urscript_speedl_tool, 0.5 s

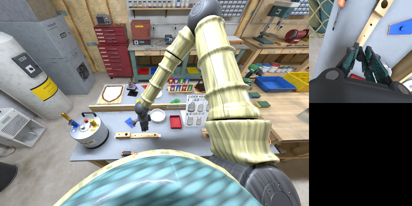R -75 702 383, 0 100 1, -26 -1 96, 19. Base. Head -20 48. Camera 860, 0 74 67, 100 0 0

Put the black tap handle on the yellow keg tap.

speedl(in_tool([0.164, 0.037, -0.097, 0.00, 0.01, -0.72]), a=5)
rq_move(220)
set_base([0.000, 0.000, 0.000])
set_head([0.00, 0.00])
